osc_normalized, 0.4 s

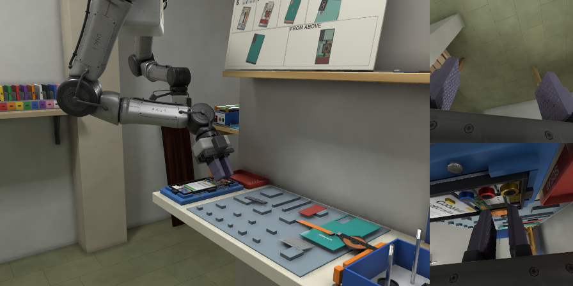R 249 -244 41, 31 -55 -78, 87 50 0, 17. L 140 235 114, 0 0 -100, 0 100 0, 94. Base. Camera 122 -1128 314, 11 97 -21, 99 -11 1

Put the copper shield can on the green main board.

[0.000, 0.000, -0.023, -0.014, -0.004, 0.000, 0.31, 0.000, 0.000, 0.000, 0.000, 0.000, 0.000, -1.00, 0.000, 0.000, 0.000]
